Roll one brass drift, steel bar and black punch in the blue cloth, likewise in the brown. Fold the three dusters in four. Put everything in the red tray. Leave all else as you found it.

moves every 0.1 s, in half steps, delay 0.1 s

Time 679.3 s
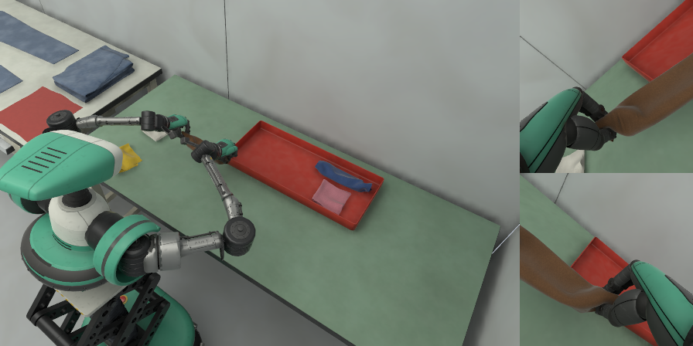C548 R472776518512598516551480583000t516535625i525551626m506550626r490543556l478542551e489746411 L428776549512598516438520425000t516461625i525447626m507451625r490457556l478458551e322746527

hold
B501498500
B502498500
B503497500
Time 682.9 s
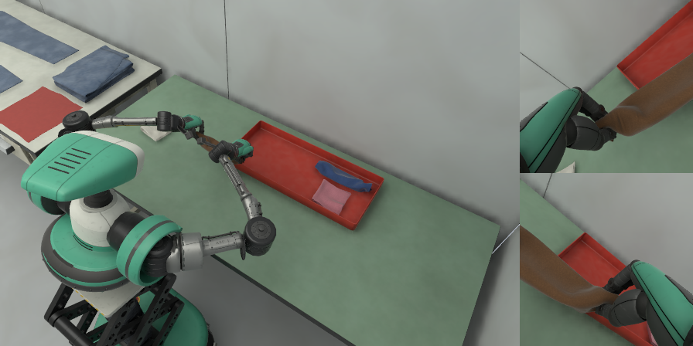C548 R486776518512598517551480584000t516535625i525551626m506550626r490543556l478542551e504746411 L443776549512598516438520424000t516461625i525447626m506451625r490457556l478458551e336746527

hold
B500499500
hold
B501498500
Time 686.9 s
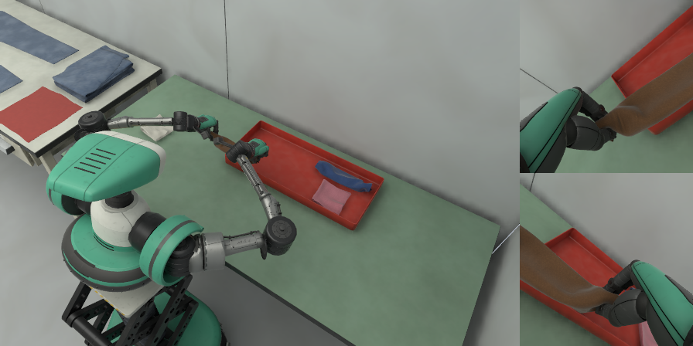C548 R501776519512598517550480584000t516535625i525551626m506550626r490543556l478542551e519746412 L457776549511598516438520424000t516461625i525447626m506451625r490457556l478458551e351746527

hold
hold
B500499500
B501498501
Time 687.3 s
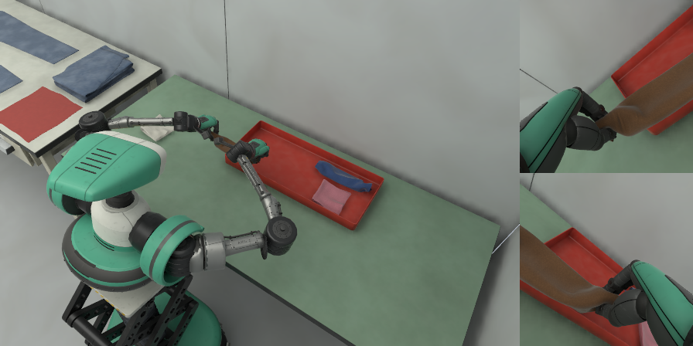C548 R501776518512598517550480584000t516535625i525551626m506550626r490543556l478542551e519746412 L457776549511598516438520424000t516461625i525447626m506451625r490457556l478458551e351746527

hold
B502498500
B502498500
B502497500
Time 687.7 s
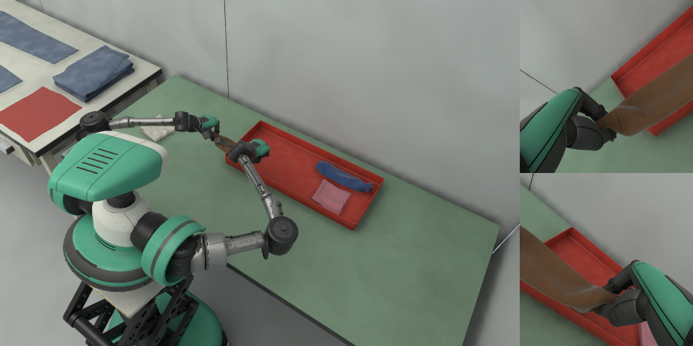C548 R502776519512598516550480584000t516535625i525551626m506550626r490543556l478542551e520746412 L458776549511598516438520424000t516461625i525447626m506451625r490457556l478458551e352746527

B502497500
B502496500
B503496500
B503496500
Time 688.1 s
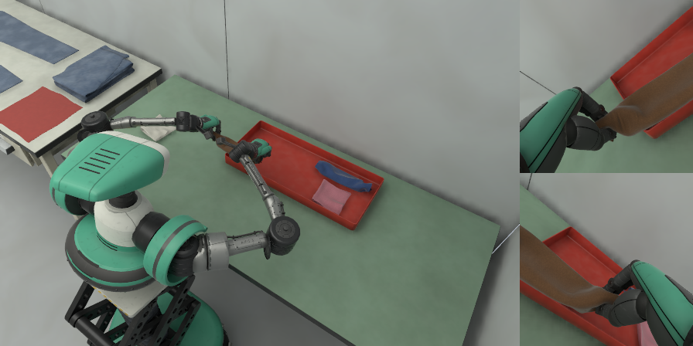C548 R503776519512598517550480584000t516535625i525551626m506550626r490543556l478542551e521746412 L460776549511598516438520424000t516461625i525447626m506451625r490457556l478458551e353746527

B503496500
B503496501
B503496501
B503496500
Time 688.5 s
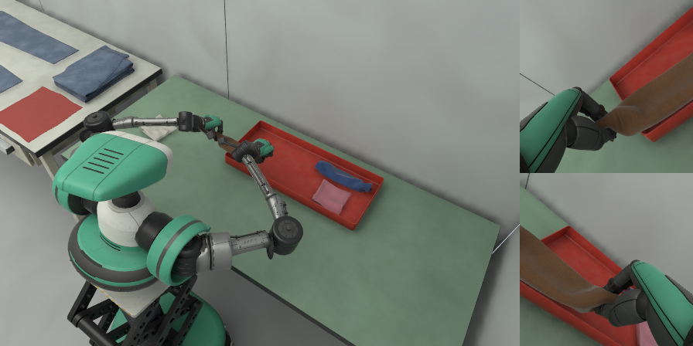C548 R505776519512598517550480584000t516535625i525551626m506550626r490543556l478542551e523746412 L461776549511598516439520424000t516461625i525447626m506451625r490457556l478458551e355746527

B503495500
B503495500
B503495501
B503496500
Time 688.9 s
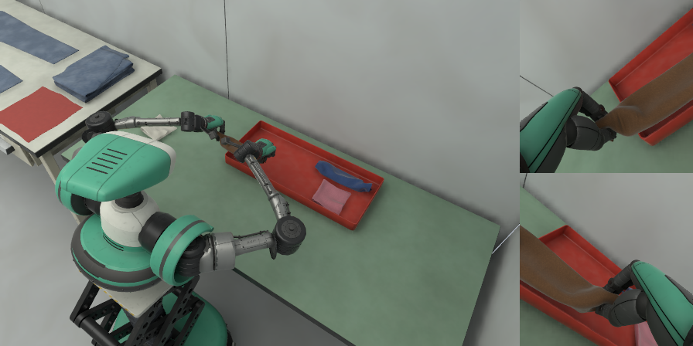C548 R508776519512598517550480584000t516535625i525551626m506550626r490543556l478542551e526746412 L464776549511598516439520424000t516461625i525447626m506451625r490457556l478458551e358746527

B504496500
B504495500
B503495501
B503495500
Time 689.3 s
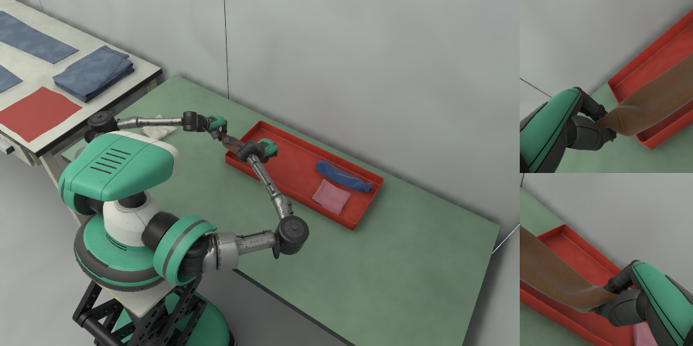C548 R510776519512598516550480584000t516535625i525551626m506550626r490543556l478542551e528746412 L466776550511598516439520424000t516461625i525447626m506451625r490457556l478458551e360746527

B503496500
B503496500
B503496501
B503496500
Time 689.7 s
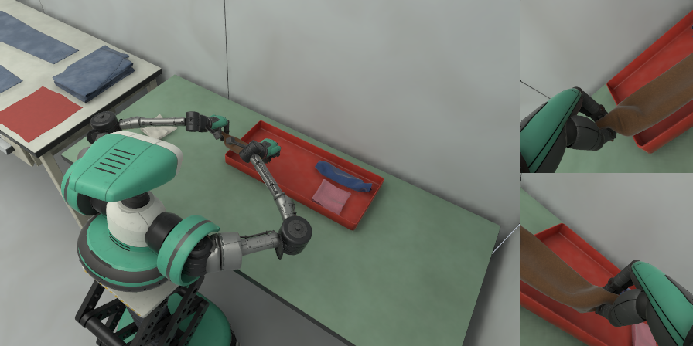C548 R512776519512598517550480584000t516535625i525551626m506550626r490543556l478542551e530746412 L468776549511598517439520424000t516461625i525447626m506451625r490457556l478458551e362746527

B503496500
B502496500
B502497501
B502497500
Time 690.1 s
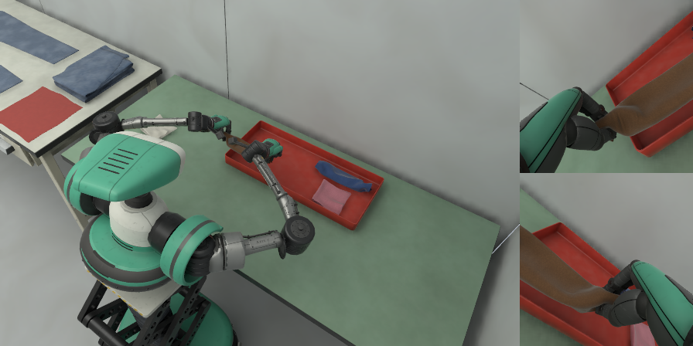C548 R514776519512598517550480584000t516535625i525551626m506550626r490543556l478542551e532746413 L470776549511598516439520424000t516461625i525447626m506451625r490457556l478458551e364746527

hold
B502498500
B502498501
hold
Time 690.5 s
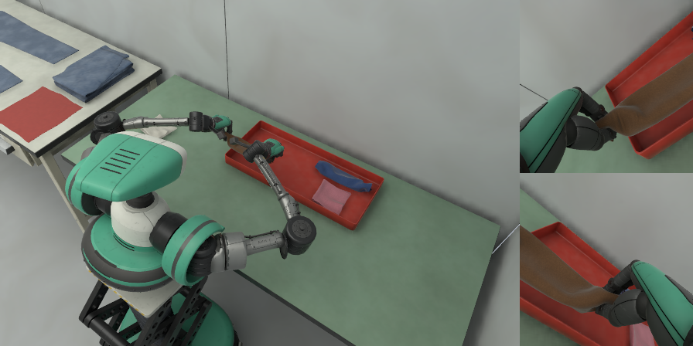C548 R515776519512598517550480584000t516535625i525551626m506550626r490543556l478542551e533746413 L471776550511598517439520424000t516461625i525447626m506451625r490457556l478458551e365746527

B500499500
hold
B500499500
hold
